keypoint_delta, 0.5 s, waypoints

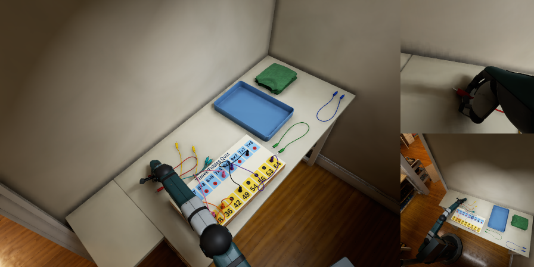R -315 1097 596, -31 95 -6, -21 0 98, 1, tips 17 35 107, 19 56 109, 7 45 63. Base. Camera 1098, -6 79 61, 100 8 0

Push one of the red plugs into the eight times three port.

R500501500504499485497499516t499486500i499517498m500499505 B500500500
